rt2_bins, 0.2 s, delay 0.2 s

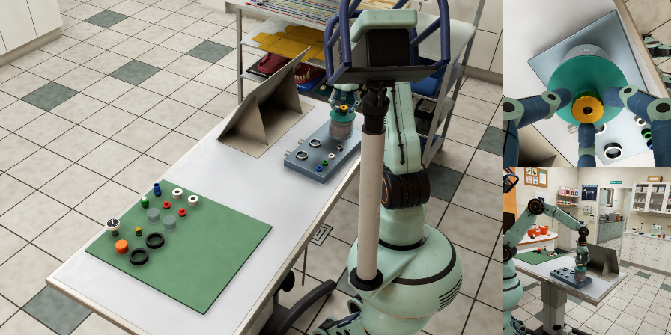R 423 -270 156, -1 0 -100, -69 73 0, 37, tips 0 -26 146, 23 13 146, -23 13 146. Base. Camera -574 1036 1225, 58 -50 -64, -66 -75 0

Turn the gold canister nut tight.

0 128 128 128 128 128 128 205 128 130 128 126 127 128 130 127 128 128 128 128
